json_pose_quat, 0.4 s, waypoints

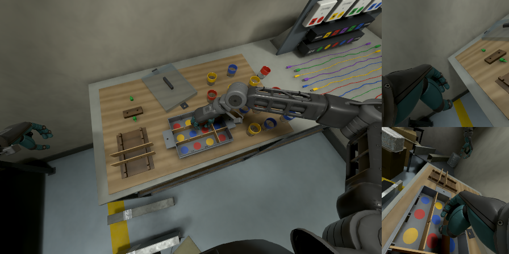R 452 -159 99, -2 2 -100, 25 97 2, 20, tips 15 29 124, 24 64 125, 6 64 125, -10 40 66. L 546 420 200, 0 0 -100, -100 1 0, 27, tips 15 -26 124, 23 -68 125, 6 -68 125, -10 -40 66. Base. Camera 216 -20 698, 38 -14 -91, -34 -94 0
{"right": {"position": [0.452, -0.159, 0.099], "rotation": [0.010, -0.127, -0.992, -0.009], "gripper": 0.020, "thumb": [0.015, 0.029, 0.124], "index": [0.024, 0.064, 0.125], "middle": [0.006, 0.064, 0.125], "ring": [-0.010, 0.040, 0.066]}, "left": {"position": [0.546, 0.420, 0.200], "rotation": [0.001, 0.704, -0.710, -0.001], "gripper": 0.027, "thumb": [0.015, -0.026, 0.124], "index": [0.023, -0.068, 0.125], "middle": [0.006, -0.068, 0.125], "ring": [-0.010, -0.040, 0.066]}, "base": [0.000, 0.000, 0.000]}

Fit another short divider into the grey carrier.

{"right": {"position": [0.439, -0.028, 0.099], "rotation": [0.007, -0.374, -0.927, -0.008], "ring": [-0.010, 0.040, 0.065]}, "left": {"thumb": [0.015, -0.025, 0.124]}}
